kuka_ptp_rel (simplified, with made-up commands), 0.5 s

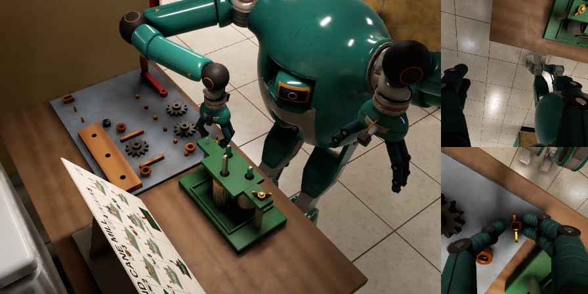R joints 89 56 -75 137 77 -87 -12, 314 -110 29, 0 0 -100, -39 92 0, 25, tips 0 -22 145, 12 20 146, -12 20 147. L joints -1 114 55 118 -55 104 -42, 323 333 306, 0 0 -100, 0 -100 0, 126, tips 0 75 145, 12 -74 147, -12 -74 147. Torso joints 425. Base. Camera 926 521 928, -49 -48 -73, -72 70 2

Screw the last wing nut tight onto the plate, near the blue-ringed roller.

R: GRIP(10.6)
R: SET_thumb({thumb_x 0.0, thumb_y 7.8, thumb_z -0.6})
R: SET_index({index_x 0.0, index_y -8.0, index_z -0.1})
R: SET_middle({middle_x 0.0, middle_y -8.3, middle_z -0.2})
